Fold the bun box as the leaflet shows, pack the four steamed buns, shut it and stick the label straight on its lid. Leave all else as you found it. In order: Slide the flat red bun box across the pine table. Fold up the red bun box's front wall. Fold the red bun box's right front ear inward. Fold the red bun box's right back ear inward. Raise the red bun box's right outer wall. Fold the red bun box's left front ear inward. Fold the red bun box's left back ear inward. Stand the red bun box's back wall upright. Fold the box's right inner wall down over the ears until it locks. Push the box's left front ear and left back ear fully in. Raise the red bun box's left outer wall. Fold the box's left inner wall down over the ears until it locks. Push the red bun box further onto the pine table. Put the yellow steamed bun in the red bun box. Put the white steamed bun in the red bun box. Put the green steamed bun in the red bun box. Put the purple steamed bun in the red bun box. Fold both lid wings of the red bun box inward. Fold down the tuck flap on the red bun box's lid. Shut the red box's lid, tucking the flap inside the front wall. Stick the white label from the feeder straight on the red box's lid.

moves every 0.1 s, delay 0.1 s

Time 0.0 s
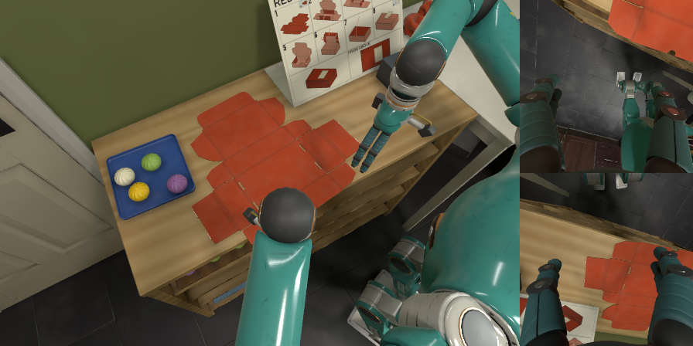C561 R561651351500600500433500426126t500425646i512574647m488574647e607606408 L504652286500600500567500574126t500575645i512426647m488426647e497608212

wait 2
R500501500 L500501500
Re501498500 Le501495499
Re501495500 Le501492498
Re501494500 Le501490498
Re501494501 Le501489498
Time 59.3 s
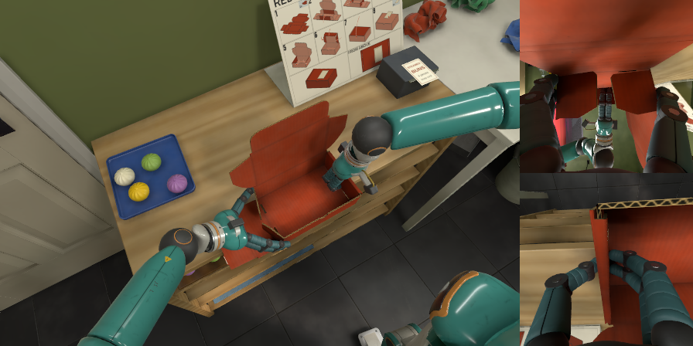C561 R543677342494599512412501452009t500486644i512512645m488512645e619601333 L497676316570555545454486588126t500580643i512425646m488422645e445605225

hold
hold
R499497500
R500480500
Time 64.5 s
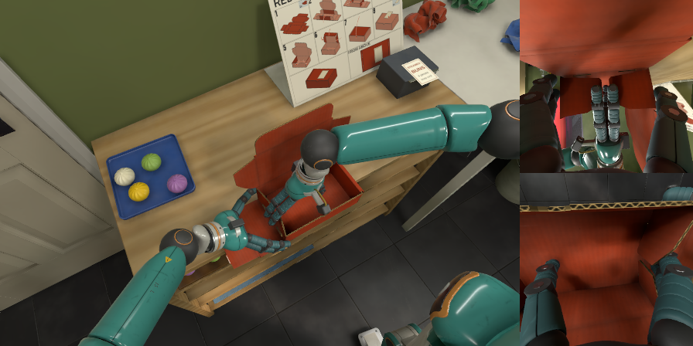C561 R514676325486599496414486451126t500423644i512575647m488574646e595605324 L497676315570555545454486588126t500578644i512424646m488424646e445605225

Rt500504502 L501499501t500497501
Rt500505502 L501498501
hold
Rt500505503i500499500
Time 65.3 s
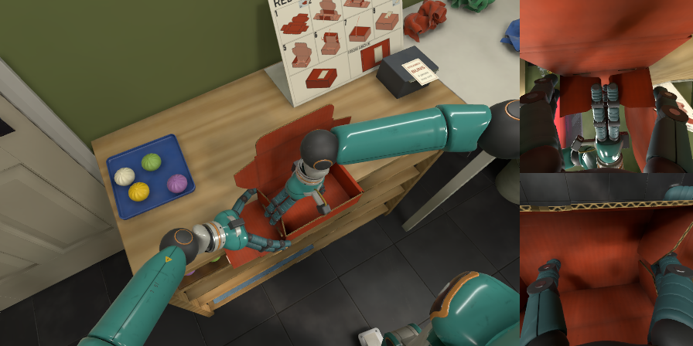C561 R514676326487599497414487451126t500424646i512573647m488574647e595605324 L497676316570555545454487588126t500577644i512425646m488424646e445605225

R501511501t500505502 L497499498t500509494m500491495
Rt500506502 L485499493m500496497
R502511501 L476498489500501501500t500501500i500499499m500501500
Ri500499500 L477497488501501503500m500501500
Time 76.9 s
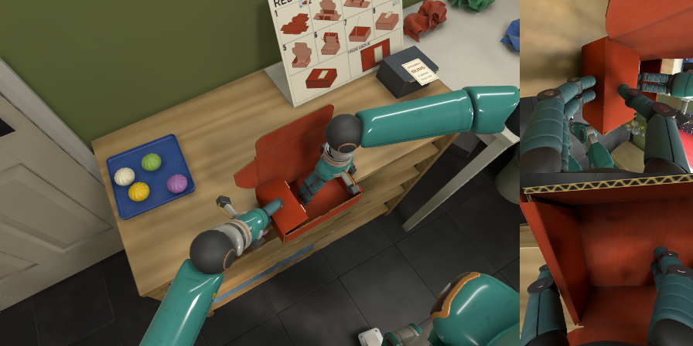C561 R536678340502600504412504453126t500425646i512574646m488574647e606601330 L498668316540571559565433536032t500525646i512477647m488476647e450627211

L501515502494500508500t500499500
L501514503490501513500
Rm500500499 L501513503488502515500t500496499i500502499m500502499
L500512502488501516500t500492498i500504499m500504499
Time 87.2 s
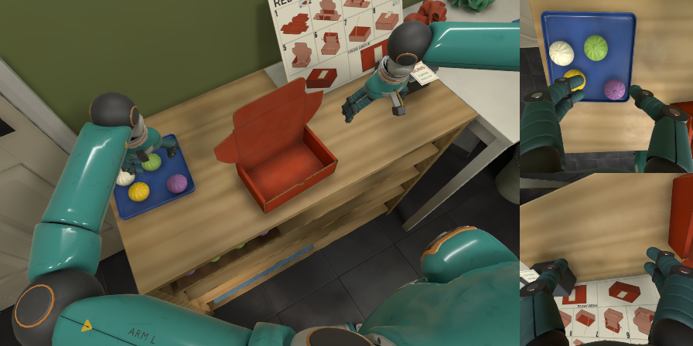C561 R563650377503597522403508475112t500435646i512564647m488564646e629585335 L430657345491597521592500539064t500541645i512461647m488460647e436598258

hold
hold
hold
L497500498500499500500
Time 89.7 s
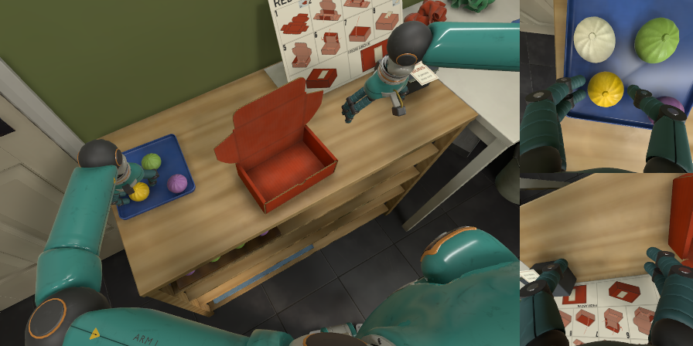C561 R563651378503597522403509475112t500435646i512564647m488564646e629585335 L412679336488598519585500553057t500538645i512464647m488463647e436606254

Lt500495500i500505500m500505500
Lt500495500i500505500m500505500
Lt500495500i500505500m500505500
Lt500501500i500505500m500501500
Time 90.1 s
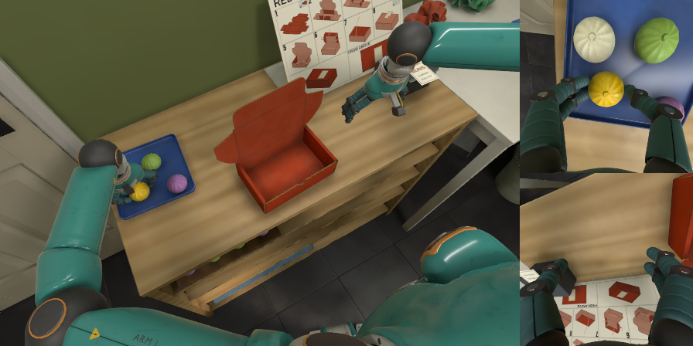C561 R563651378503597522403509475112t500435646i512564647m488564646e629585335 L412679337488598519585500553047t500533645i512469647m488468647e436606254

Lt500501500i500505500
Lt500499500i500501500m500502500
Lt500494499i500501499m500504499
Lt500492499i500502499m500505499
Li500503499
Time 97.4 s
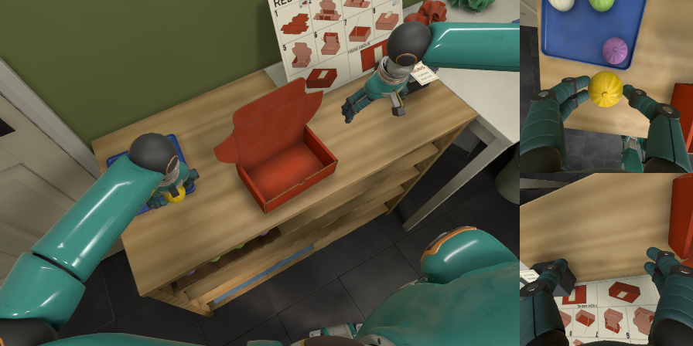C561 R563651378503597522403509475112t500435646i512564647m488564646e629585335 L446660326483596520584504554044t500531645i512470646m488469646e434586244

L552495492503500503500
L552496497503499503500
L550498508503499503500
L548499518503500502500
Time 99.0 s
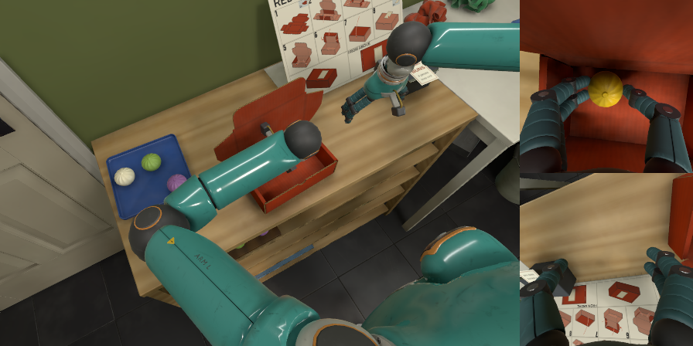C561 R563651378503597522403509475112t500435646i512564647m488564646e629585335 L499676350472592529583508556044t500531645i512470646m488469646e455618287

L500508499t500498500i500501500m500501500
Lt500501500i500499500m500499500
Lt500503500i500497500m500498500
Lt500504500i500496500m500497500
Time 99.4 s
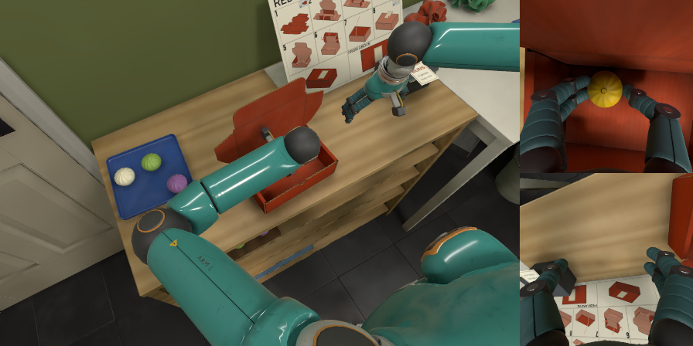C561 R563651377503597522403509475112t500435646i512564647m488564646e629585335 L499679350472591530583507556045t500531645i512470646m488467647e455620286

Lt500505500i500495500m500496500
Lt500506501
Li500498500m500497500
Lt500506501m500499500
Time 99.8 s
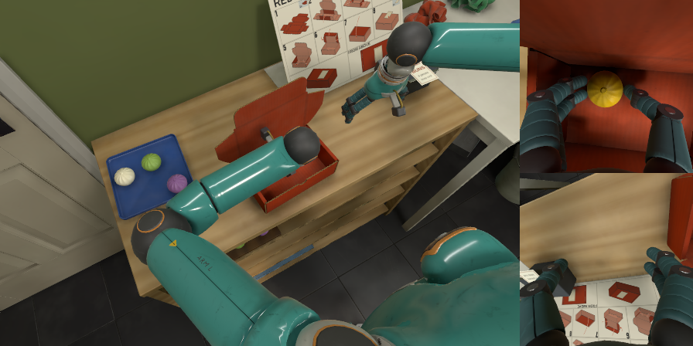C561 R563651377503597522403509475112t500435646i512564647m488564646e629585335 L499679350472591530583507556052t500534645i512465646m488464647e455620286

Lm500501500
Lt500505500
Lt500505500
hold
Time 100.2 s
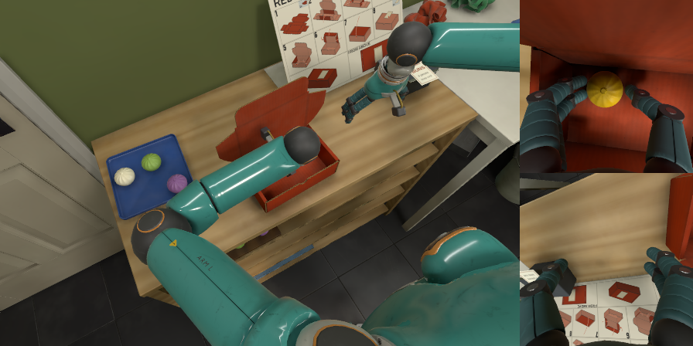C561 R563651377503597522403509475112t500435646i512564647m488564646e629585335 L499679350472591530583507556054t500536645i512465646m488465647e455620286

Lm500499500
Lt500504501
L500498500
L500481499
L501463498t500506500i500496500m500494499
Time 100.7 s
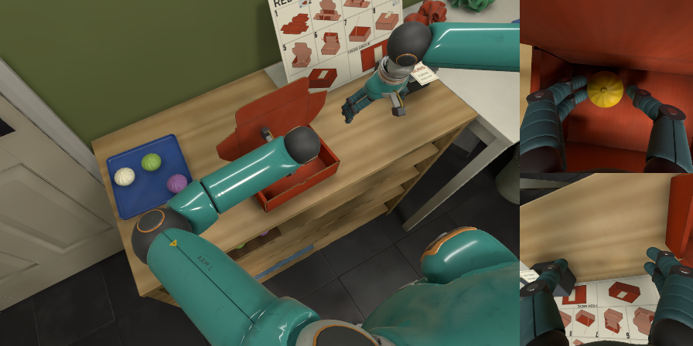C561 R563651377503597522403509475112t500435646i512564647m488564646e629585335 L499679350472592529583507556056t500538646i512465646m488465647e455620287

L501460496t500502500i500495500m500495500
L498470491499499500500
L486479482499494499500t500499500
L472484473500489498500
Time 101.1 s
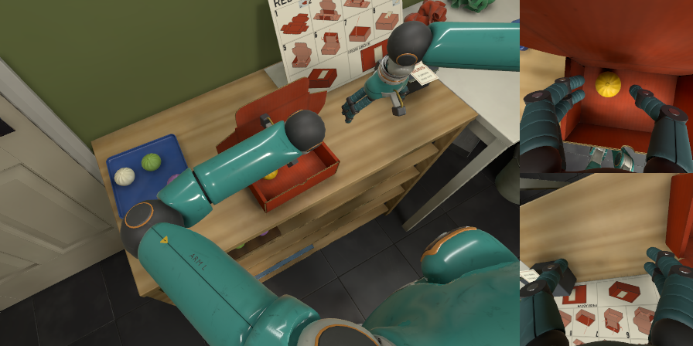C561 R563651378503597522403509475112t500435646i512564647m488564646e629585335 L499664348472592529582507556064t500542646i512461646m488460647e453613287

L463489468500486497500
L460492467499485496500
L458495468499484496500
L457496470499483496500
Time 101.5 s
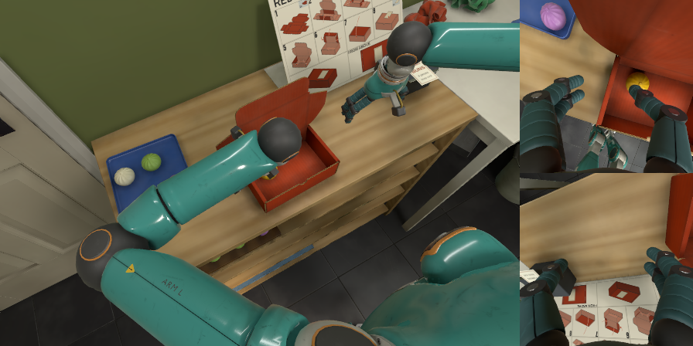C561 R563651377503597522403509475112t500435646i512564647m488564646e629585335 L485659335472593524570504571064t500542646i512460646m488460647e443606274

L456498476499483496500
L454499483499482496500
L451500491499482496500
L449500499499482496500
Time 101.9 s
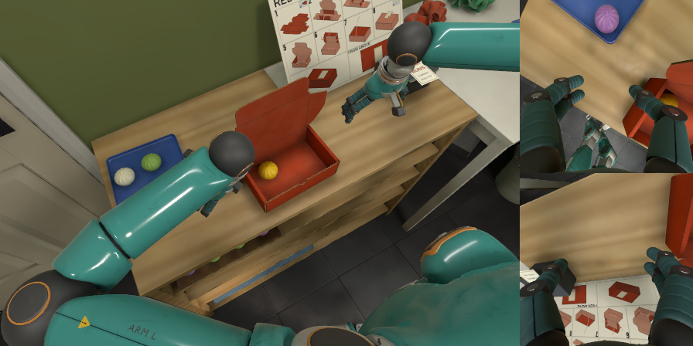C561 R563651377503597522403509475112t500435646i512564647m488564646e629585335 L465658323472595515550500587064t500541646i512460646m488460647e435594256

L448501506499483496500
L448501512499483496500
L449501517499484497500
L450501521500485497500
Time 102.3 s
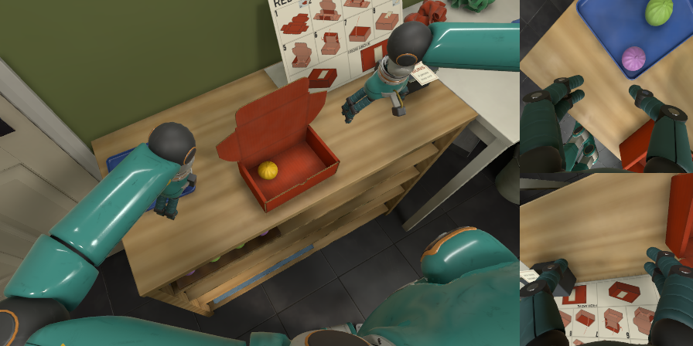C561 R563651377503597522403509475112t500435646i512564647m488564646e629585335 L443658324476597507525499597064t500541646i512460646m488460647e434588250

L451503524500485497500
L452503527500485497500
L456503528500487498500
L459503529500488498500
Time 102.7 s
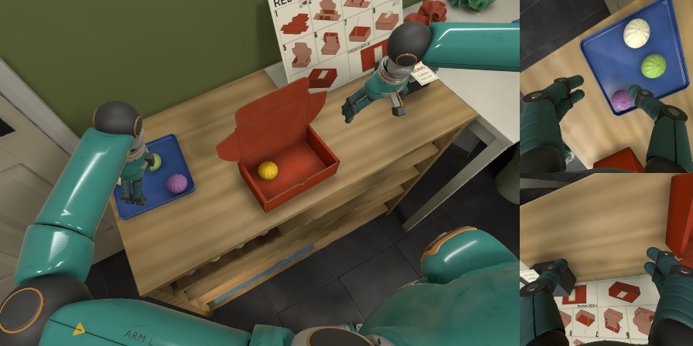C561 R563651377503597522403509475112t500435646i512564647m488564646e629585335 L421659333480598501503499600064t500541646i512460646m488460647e436595258

L467503525500490499500
L475503520500492499500
L479503518500494500500
L480502518501494500500
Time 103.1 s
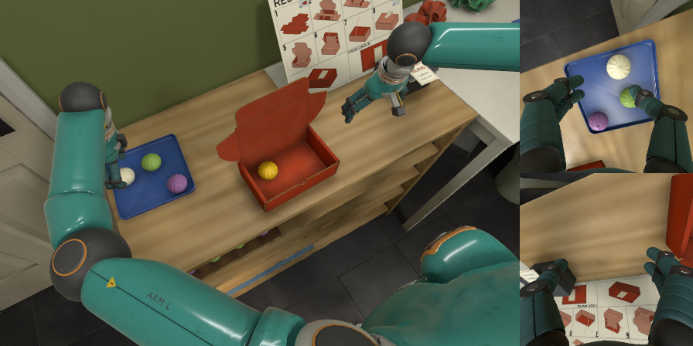C561 R563651378503597522403509475112t500435646i512564647m488564646e629585335 L407661343484599498487500599064t500541646i512460646m488460647e442601274

L485502513500496500500
hold
hold
hold
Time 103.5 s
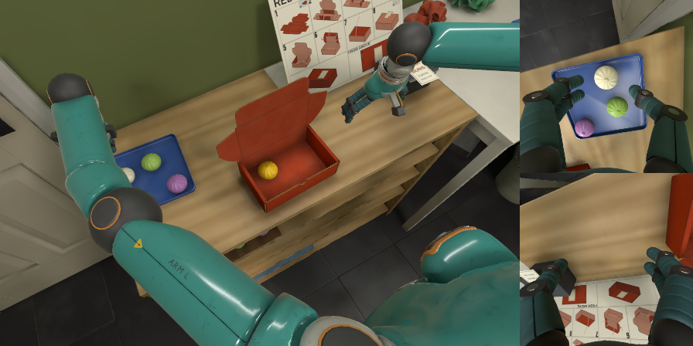C561 R563651378503597522403509475112t500435646i512564647m488564646e629585335 L401662348485599497482501598064t500541646i512460646m488460647e449600287

hold
hold
hold
hold
L499500500
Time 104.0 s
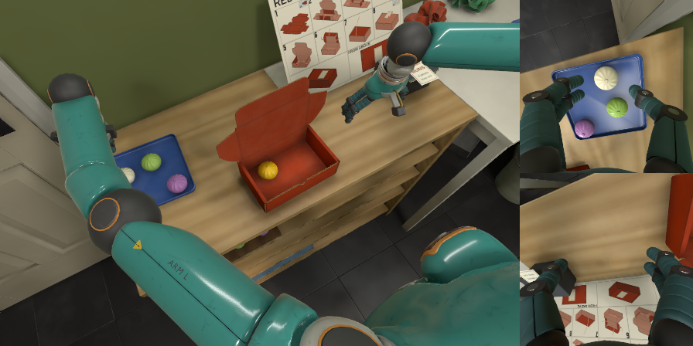C561 R563651378503597522403509475112t500435646i512564647m488564646e629585335 L401662348485599497482500598064t500541646i512460646m488460647e449600286

hold
hold
L501503500
L501518500
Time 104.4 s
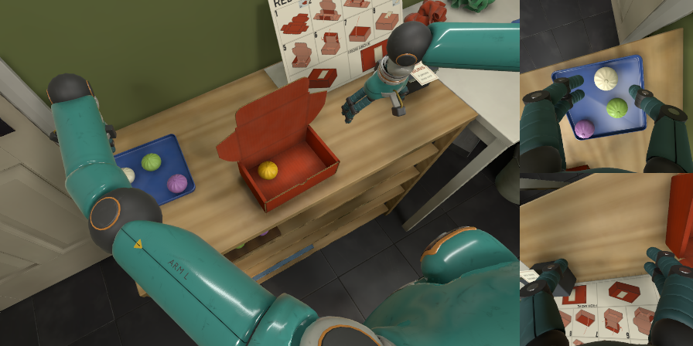C561 R563651378503597522403509475112t500435646i512564647m488564646e629585335 L400662348485599497482500598064t500541646i512460646m488460647e449600286

L501534500
L500537501
L500530501
L500521500
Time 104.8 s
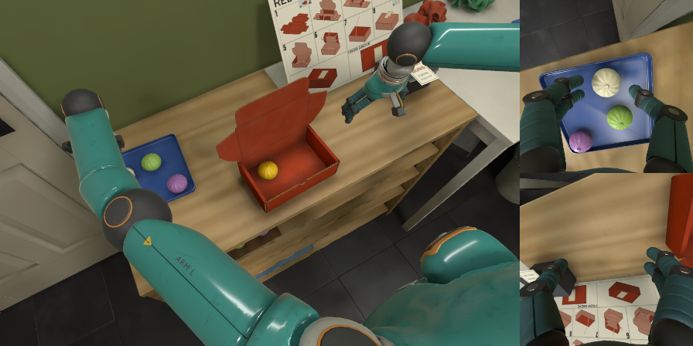C561 R563651377503597522403509475112t500435646i512564647m488564646e629585335 L401673348485599497482501598064t500541646i512460646m488460647e452605289

L500514499
L500507500
hold
hold
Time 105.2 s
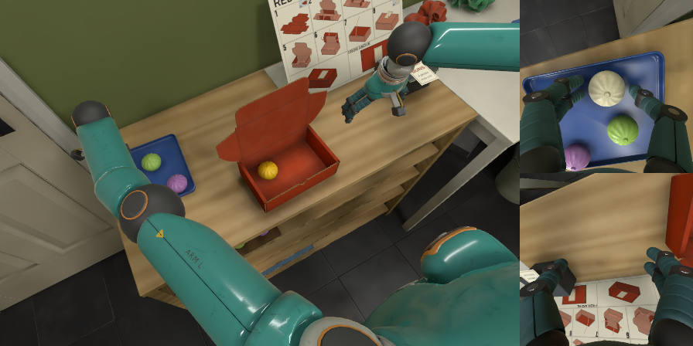C561 R563651377503597522403509475112t500435646i512564647m488564646e629585335 L401680348485599497482501598064t500541646i512460646m488460647e455608292

Lt500496500i500504500m500504500
Lt500495500i500505500m500505500
Lt500495500i500505500
Lt500495500i500505500m500505500
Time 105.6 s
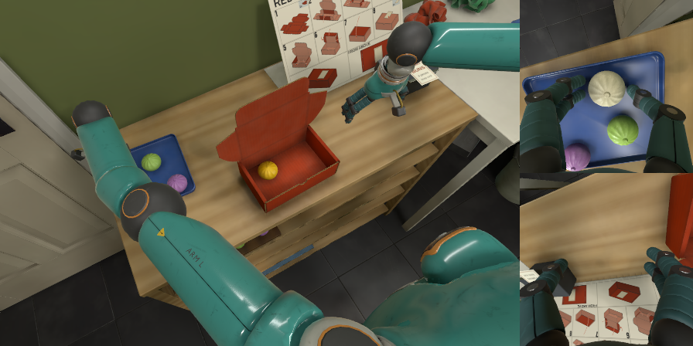C561 R563651377503597522403509475112t500435646i512564647m488564646e629585335 L401680348485599496482501598056t500537646i512464646m488463647e455607292

Lt500495500i500505500m500505500
Lt500495500i500505500m500505500
Lt500495500i500505500m500505500
Lt500499500i500499500m500505500
Lt500497499i500501500m500501500
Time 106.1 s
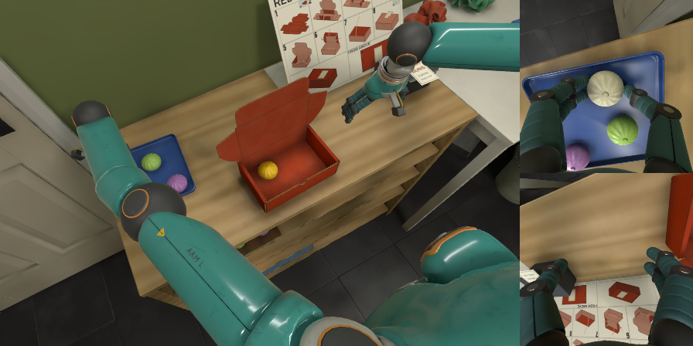C561 R563651377503597522403509475112t500435646i512564647m488564646e629585335 L401680348485599497482501598048t500533646i512469647m488467647e455607292

Lt500494498i500504499m500503499
Lt500493498
Lm500504499
hold
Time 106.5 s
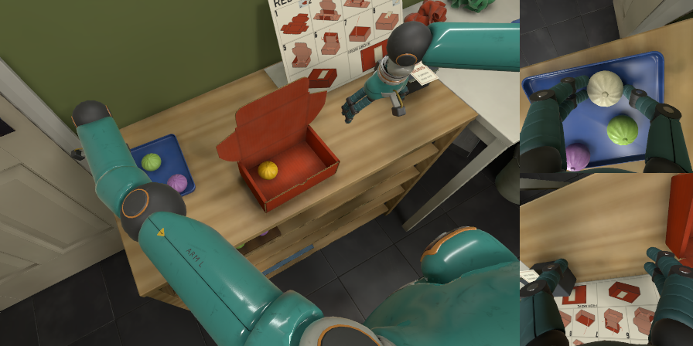C561 R563651377503597522403509475112t500435646i512564647m488564646e629585335 L401680348485599497482501598046t500531645i512469646m488467646e455607292

hold
L500485500i500504500m500505500
L500470500
L501469498501501500500
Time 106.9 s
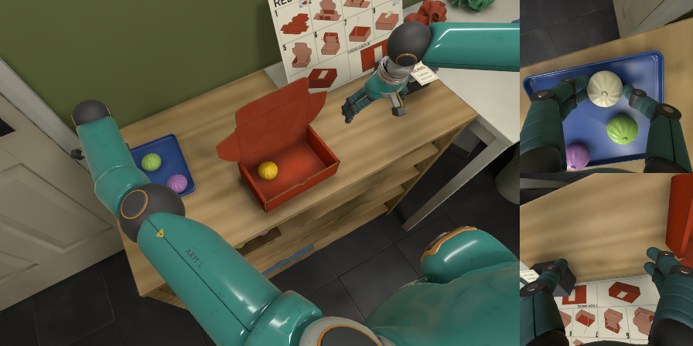C561 R563651378503597522403509475112t500435646i512564647m488564646e629585335 L401678348485599497482501598045t500531645i512469646m488467646e454607290

L506478496501502500500
L514484492501505501500
L521488488501508501500
L525490485501509501500
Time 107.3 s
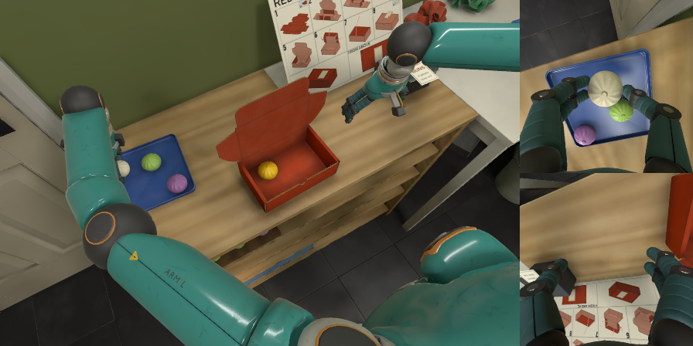C561 R563651378503597522403509475112t500435646i512564647m488564646e629585335 L405666346483599499487499599045t500531645i512470647m488468647e443602275

L532491483501512502500
L539491480502515502500
L544492478502517502500
L548493478502517502500
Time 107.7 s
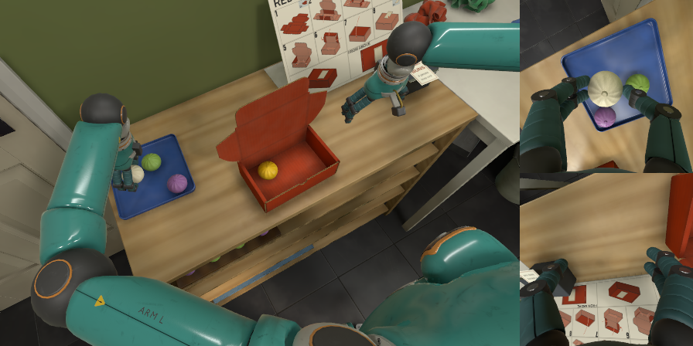C561 R563651378503597522403509475112t500435646i512564647m488564646e629585335 L417663340480598504503496600044t500531645i512470647m488468647e437598263

L550494478502518503500
L550494479503519503500
L550495481503519502500
L550496483502518502500
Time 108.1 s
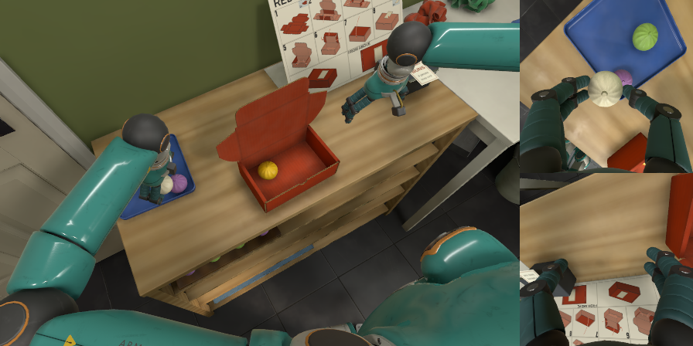C561 R563651378503597522403509475112t500435646i512564647m488564646e629585335 L438659331477596514529493595044t500531645i512470647m488468647e434590251

L550496486502518502500
L550497489502518502500
L550498496503518503500
L551499503503517503500
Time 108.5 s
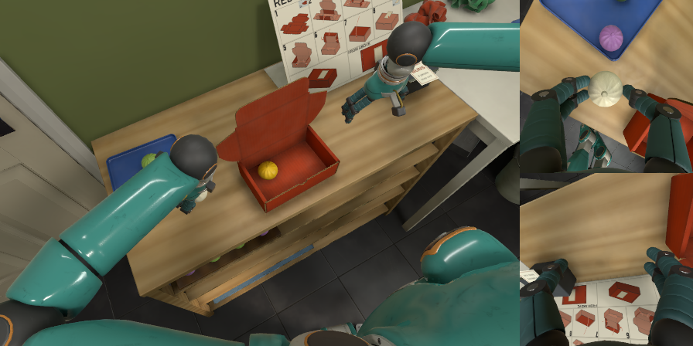C561 R563651378503597522403509475112t500435646i512564647m488564646e629585335 L459657326478595523554492584044t500531645i512470647m488468647e434587249

L549499513502516502500
L546500522502514502500
L545501528502511501500
L544501530501510501500t500495500i500504499m500505499
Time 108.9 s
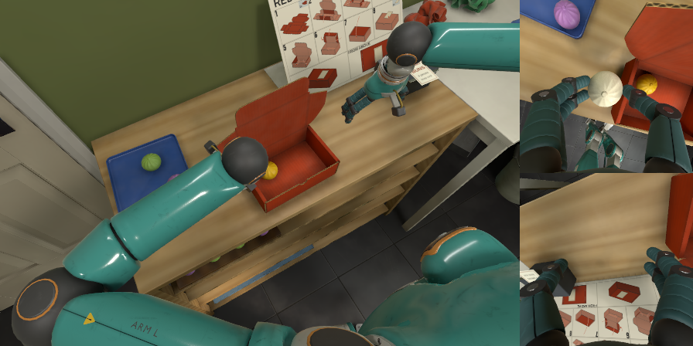C561 R563651377503597522403509475112t500435646i512564647m488564646e629585335 L481657331481593532573491568044t500531645i512470647m488468647e437600261

L543501531502509502500
L543501531502509502500
L543502532502508501500
L542502532501508501500
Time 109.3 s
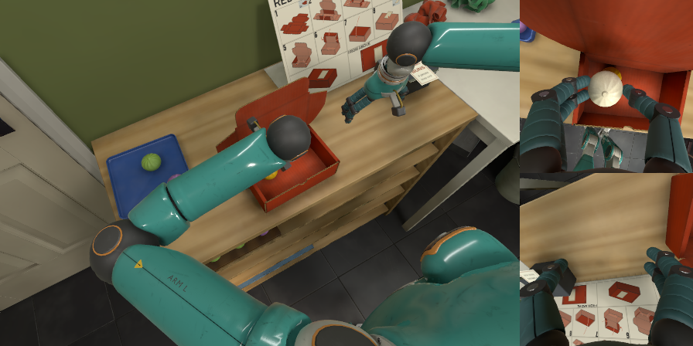C561 R563651378503597522403509475112t500435646i512564647m488564646e629585335 L499657345483592536582492557044t500531646i512471646m488469647e448611281

L535503528501507501500
L526504523501505500500
L514516515501503500500
L503531508
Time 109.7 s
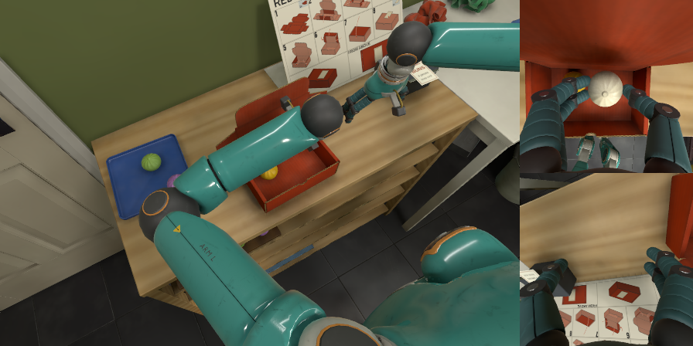C561 R563651378503597522403509475112t500435646i512564647m488564646e629585335 L515659358486591539587493548044t500531646i512471646m488469647e460615294

L498538503
L498536501
L500529500
L500519500m500504499
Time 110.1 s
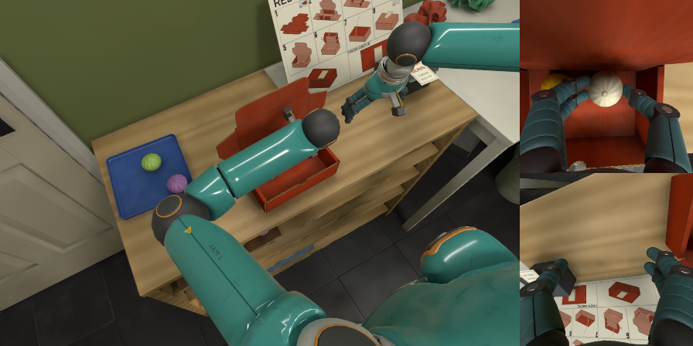C561 R563651377503597522403509475112t500435646i512564647m488564646e629585335 L515673360486591539588493547044t500531646i512471646m488469647e462621293

L500510500t500498500i500501500m500502500
Lt500501500i500499500m500499500
Lt500502500i500498500m500498501
Lt500503500i500497500m500496501
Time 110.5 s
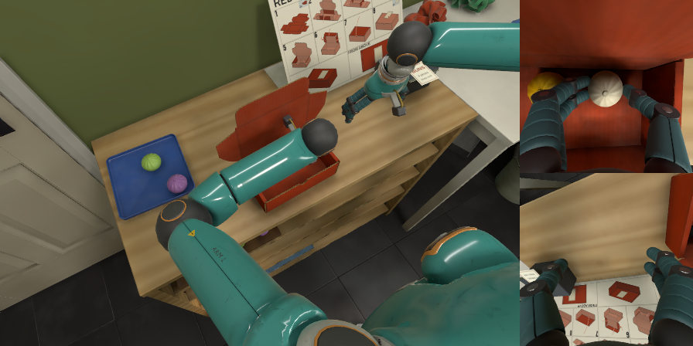C561 R563650377503597522403509475112t500435646i512564647m488564646e629585335 L515678360486591540588493547045t500531646i512470646m488469646e463623292

Lt500504500i500495500m500495501
Lt500505500m500493501
Li500497500m500492501
Li500498500m500492501
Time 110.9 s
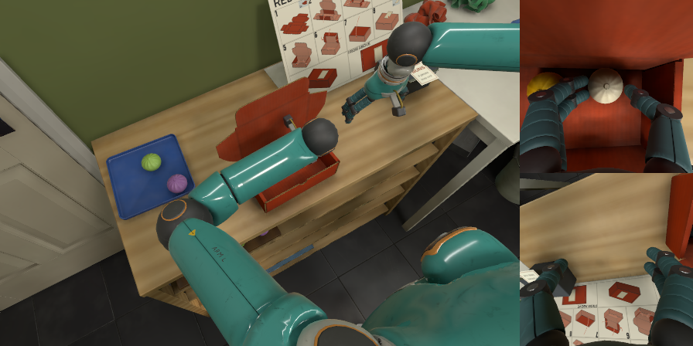C561 R563651377503597522403509475112t500435646i512564647m488564646e629585335 L515678360486591540588493547051t500535646i512466646m488468646e463624292

Lm500491501
Lm500490501
Lm500489501
Lm500489501
Lm500489501
Lm500489501
L498502499m500489501
L499488498
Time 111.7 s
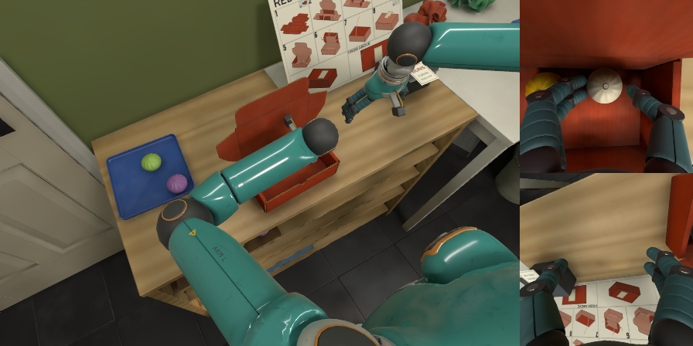C561 R563651377503597522403509475112t500435646i512564647m488564646e629585335 L516678360486591540588493547056t500537646i512465646m488464646e463624292

L499467497t500502499i500498500m500488501
L500458496t500503499i500496500m500499500
L499467493t500503500m500505500
L489479485499500500500m500507500
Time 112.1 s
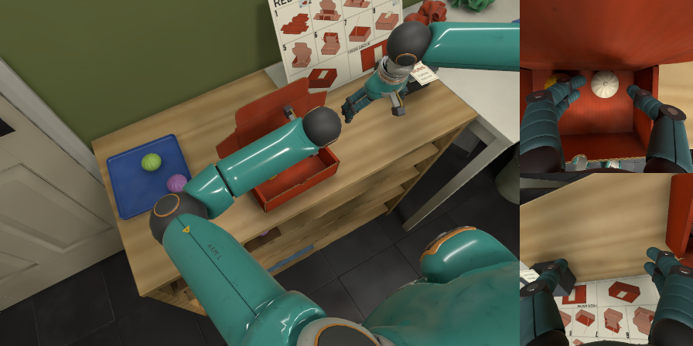C561 R563650378503597522403509475112t500435646i512564647m488564646e629585335 L515667359486591540588493547064t500539645i512463646m488453647e461619294

L474486476498500500500
L462491469497499500500
L457493467497499499500
L455495467497500499500
